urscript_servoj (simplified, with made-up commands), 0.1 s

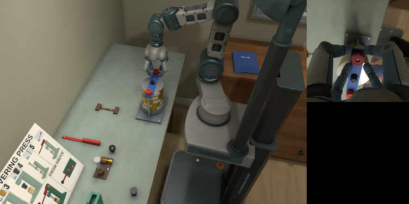R joints 71 -75 -11 127 0 63 -143, 374 -140 1003, 0 0 -100, -83 55 0, 46, tips 0 -32 157, 33 0 157, 0 33 157, -33 0 157. Torso joints 584. Base. Camera 109 864 1878, 18 -66 -73, -96 -27 0
servoj([1.2311, -1.3016, -0.1886, 2.2228, 0.0083, 1.1045, -2.4920])
rq_move(182)
set_thumb([0.000, -0.032, 0.157])
set_index([0.033, 0.000, 0.157])
set_middle([0.000, 0.033, 0.157])
set_ring([-0.033, 0.000, 0.157])
set_torso([0.584])
set_base([0.000, 0.000, 0.0000])

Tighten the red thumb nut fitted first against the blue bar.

servoj([1.2306, -1.3002, -0.1888, 2.2233, 0.0080, 1.1042, -2.4839])
rq_move(212)
set_thumb([0.000, -0.021, 0.157])
set_index([0.021, 0.000, 0.157])
set_middle([0.000, 0.022, 0.157])
set_ring([-0.021, 0.000, 0.157])
set_base([0.000, 0.000, 0.0001])
